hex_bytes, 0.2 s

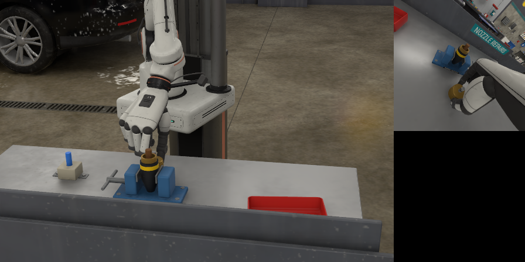R -128 643 1358, 1 100 -1, -46 0 -89, 25, tips 21 33 176, 21 96 178, 9 64 89, -14 61 80, -31 59 72. Base. Camera 1521, -1 38 93, 100 2 0

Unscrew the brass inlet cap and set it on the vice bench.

7FE8027F18017FF7F2D0F7F873682C7E68CD833800800800800800800800800800800800800
